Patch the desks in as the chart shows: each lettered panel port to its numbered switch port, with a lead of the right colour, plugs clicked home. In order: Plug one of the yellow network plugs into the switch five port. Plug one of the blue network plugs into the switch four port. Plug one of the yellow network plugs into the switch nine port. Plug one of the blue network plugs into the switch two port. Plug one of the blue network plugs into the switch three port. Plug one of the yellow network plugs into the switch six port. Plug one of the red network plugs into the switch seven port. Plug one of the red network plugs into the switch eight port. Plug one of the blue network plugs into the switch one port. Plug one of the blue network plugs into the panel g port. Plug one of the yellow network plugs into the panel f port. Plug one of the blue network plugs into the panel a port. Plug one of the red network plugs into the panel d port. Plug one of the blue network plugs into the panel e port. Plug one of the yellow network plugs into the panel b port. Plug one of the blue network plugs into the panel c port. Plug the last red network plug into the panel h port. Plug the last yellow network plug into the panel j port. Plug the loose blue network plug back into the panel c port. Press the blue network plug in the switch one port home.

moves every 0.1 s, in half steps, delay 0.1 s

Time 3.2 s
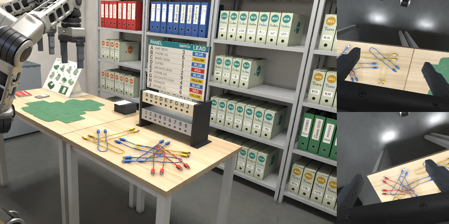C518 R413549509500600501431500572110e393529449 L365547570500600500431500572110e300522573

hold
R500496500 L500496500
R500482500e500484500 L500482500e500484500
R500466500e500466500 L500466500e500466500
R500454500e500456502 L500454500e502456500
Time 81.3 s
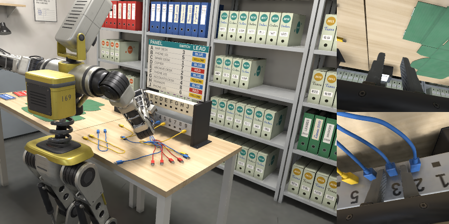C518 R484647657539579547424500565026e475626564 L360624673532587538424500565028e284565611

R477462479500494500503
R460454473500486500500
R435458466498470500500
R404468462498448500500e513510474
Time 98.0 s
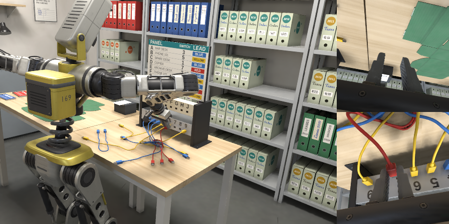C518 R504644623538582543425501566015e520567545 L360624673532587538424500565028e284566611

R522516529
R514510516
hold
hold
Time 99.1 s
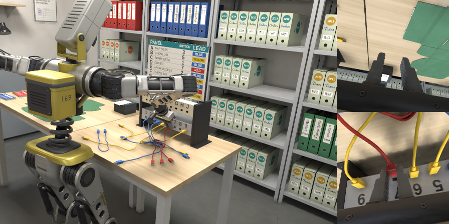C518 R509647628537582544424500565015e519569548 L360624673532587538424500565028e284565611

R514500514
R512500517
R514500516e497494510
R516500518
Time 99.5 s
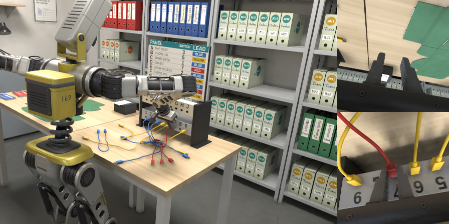C518 R511647631538581544424500565015e519570549 L360624673532587538424500565028e284565611

R517500520
R516500518
hold
R505500505
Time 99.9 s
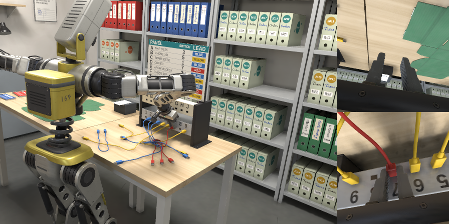C518 R513647633537582543424500565015e518569551 L360624672532587538424500565028e284565611

R500500498
hold
R500500498
hold
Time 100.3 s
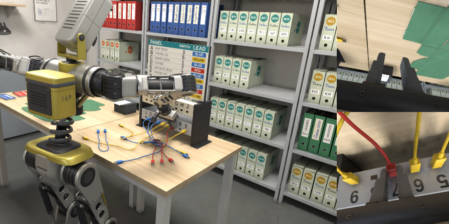C518 R513647633538581544424500565015e519569550 L360624673532587538424500564028e284565611

hold
hold
R500500498500500500511
hold
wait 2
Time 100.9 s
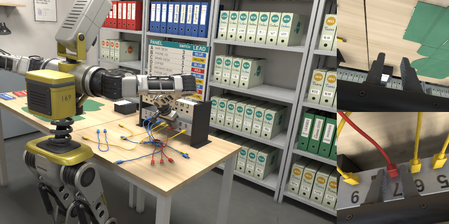C518 R513647632538581545424500565026e519569550 L360624673532587538424500565028e284565611

R498496500
R493482493
R486466484500498500503
R481458474500484500500
R478460469498468502500
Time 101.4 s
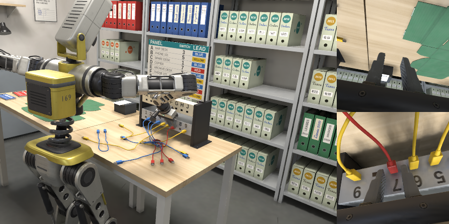C518 R511644631538581545423500564029e519567548 L360624673532587538424500565028e284565611

R479478464498444502500e513476428
R481496462496424501500e512478418
R483504464496424501500e506484433
R486502470498434500500e500476456
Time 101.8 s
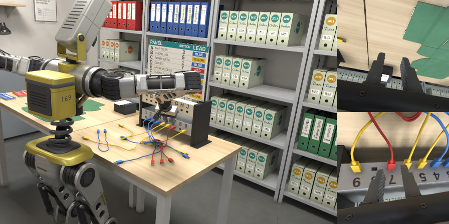C518 R507639623518582554405500531029e522563533 L360624673532587538424500565028e284566611

R488504471498440500500
R490502473498444500500
R490504473498446498500e500512472
R490504473498446498500e502534469
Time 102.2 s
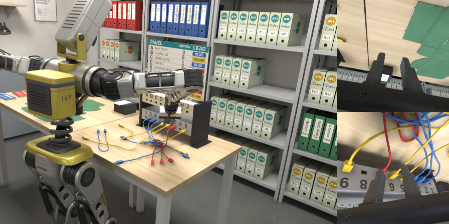C518 R504639617492583555401500486029e522559525 L360624673532587538424500564028e284565611

R488504467496440499500e502544469
R487502461498432498500e501542478
R486504455498424498500
R486504451498416498500
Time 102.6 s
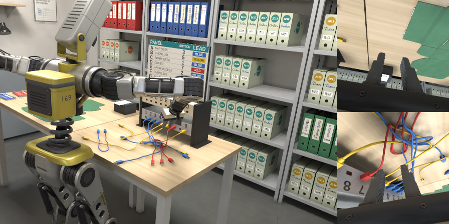C518 R502640610471585545416500445029e522566519 L360624673532587538424500565028e284566611

R487504447498410496500
R487506445498408496500
R489506445499410496500e504500532
R493504444499410496500e500496534
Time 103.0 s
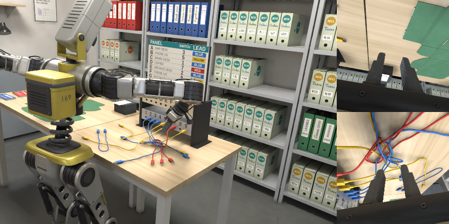C518 R499641599452586518465500406029e523569521 L360624673532587538424500564028e284565611

R495504444499410496500e500496532
R497506446501410496500e500496530
R499506446501410496500
R499504446501410496500
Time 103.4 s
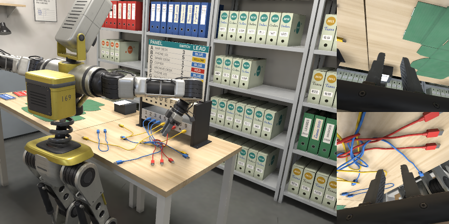C518 R498642587453587486530500405029e523568527 L360624673532587538424500565028e284565611

R499504448501410496500
R502504451504410498500e499494508
R504506451504410498500e499490506
R504510453502414498500
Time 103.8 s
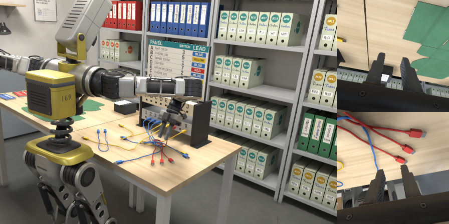C518 R498643576474589462583500444029e523568530 L360624673532587538424500564028e284565611

R503520459502424500500
R504538465502444500500
R503550473502464500500
R500552484500482500500
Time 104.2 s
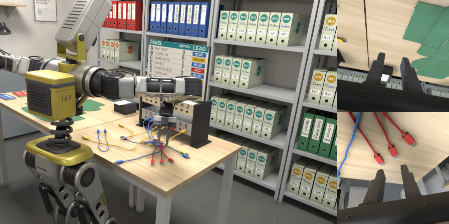C518 R499647567498590456600500495029e523568530 L360624673532587538424500565028e284566611

R499542490
R499524496
hold
hold
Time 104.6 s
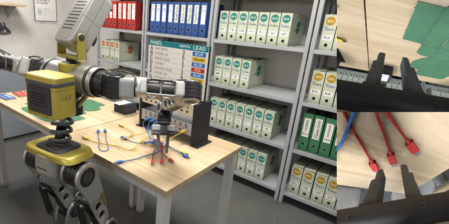C518 R499656564501590456600500503029e523572531 L360624673532587538424500565028e284566611

R501512494
R500526488
R500536486e500506502
R498536488
